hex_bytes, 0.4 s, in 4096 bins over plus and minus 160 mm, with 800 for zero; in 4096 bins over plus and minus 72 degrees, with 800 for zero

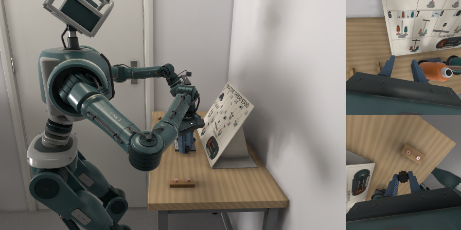R 52 466 973, 1 100 7, -72 6 -69, 27. L 90 441 1433, 57 81 -17, -29 0 -96, 44. Base. Camera 594, 0 33 94, 100 -1 0

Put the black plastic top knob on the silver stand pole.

53862E4897EA7B45C6FF280080080080080080098F800800800
